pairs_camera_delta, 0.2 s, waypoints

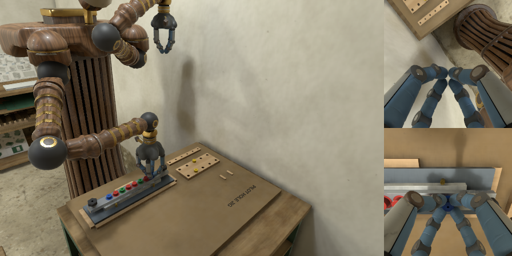R -201 220 1212, -4 88 46, 100 5 0, 16, tips 0 -17 179, 17 0 179, 1 18 178, -18 0 179. L -147 -414 1308, -5 88 46, -57 36 -74, 10, tips 0 14 179, 14 0 178, 0 -15 179, -14 0 178. Base. Camera 867, 4 -89 -46

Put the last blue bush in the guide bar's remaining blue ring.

R: position x=+0 y=+4 z=+2 rotation rx=+0.0 ry=+0.1 rz=-0.1 grip=-15 thumb thumb_x=+0 thumb_y=+10 thumb_z=-6 index index_x=-16 index_y=-2 index_z=-9 middle middle_x=+1 middle_y=-12 middle_z=-6 ring ring_x=+17 ring_y=+2 ring_z=-9 | L: position x=+0 y=+0 z=+0 grip=-1 index index_x=+0 index_y=+0 index_z=+0 middle middle_x=+0 middle_y=+0 middle_z=+0 ring ring_x=+0 ring_y=+0 ring_z=+0 | base forward=+0 left=+0 turn_left=+0.0
